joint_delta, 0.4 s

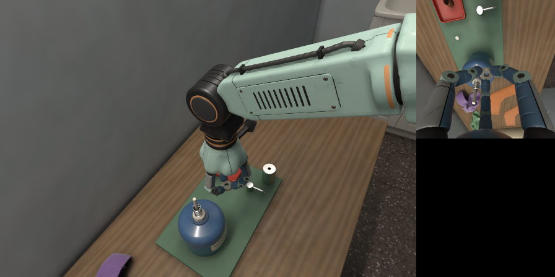R joints 17 21 84 3 64 -140, 500 -149 204, 1 0 -100, -54 84 -1, 18, tips 0 -15 147, 15 9 146, -16 9 146. Torso joints 224. Camera 397 159 706, 26 -63 -73, -96 -26 -12

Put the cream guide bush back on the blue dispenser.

R441553361489585566485t500505498i493495497m507497497
